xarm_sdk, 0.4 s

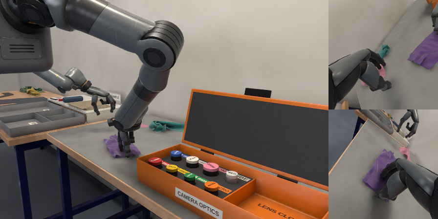R 401 -59 17, 2 3 -100, 36 93 3, 43, tips 17 14 124, 26 74 125, 6 73 125, -13 40 66. L 497 250 114, 16 -9 -98, -82 54 -18, 50, tips 16 -13 124, 27 -80 124, 6 -80 125, -13 -40 67. Camera -159 -885 397, 67 71 -21, 73 -68 0
right.set_servo_cartesian([400.6, -59.2, 17.5, 178.1, 0.2, 158.7])
right.set_gripper_position(381)
right.move_thumb(16.7, 14.0, 124.0)
right.move_index(26.0, 73.7, 124.6)
right.move_middle(5.6, 73.3, 124.6)
right.move_ring(-13.1, 40.3, 66.4)
left.set_servo_cartesian([497.3, 250.0, 114.2, -169.4, 0.4, -123.1])
left.set_gripper_position(447)
left.move_thumb(16.5, -12.8, 124.0)
left.move_index(26.6, -79.8, 124.4)
left.move_middle(5.6, -79.8, 124.6)
left.move_ring(-13.1, -39.9, 66.5)

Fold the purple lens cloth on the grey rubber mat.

right.set_servo_cartesian([403.8, -51.9, 15.4, 177.7, 0.2, 158.7])
right.set_gripper_position(193)
right.move_thumb(17.0, 20.5, 123.7)
right.move_index(25.7, 65.5, 124.6)
right.move_middle(5.6, 65.3, 124.6)
right.move_ring(-13.1, 40.3, 66.3)
left.set_servo_cartesian([498.3, 250.9, 113.4, -169.5, 0.3, -123.1])
left.set_gripper_position(445)
left.move_thumb(16.7, -12.7, 124.0)
left.move_index(26.8, -80.0, 124.3)
left.move_middle(5.6, -79.1, 124.1)
left.move_ring(-13.1, -39.9, 66.6)
